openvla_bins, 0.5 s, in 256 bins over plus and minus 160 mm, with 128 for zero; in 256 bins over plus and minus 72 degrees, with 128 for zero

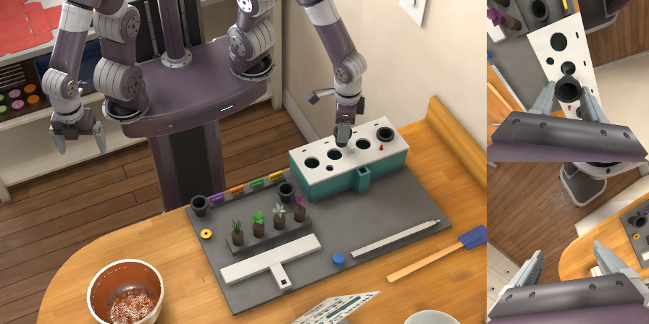R -409 -37 1686, 5 64 77, 100 0 -6, 94. L 266 -84 1761, 4 64 77, 12 -76 63, 49. Base. Camera 1519, -5 -63 -77

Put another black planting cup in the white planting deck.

129 128 128 128 128 128 255 176 121 158 128 128 128 105 128 128 128
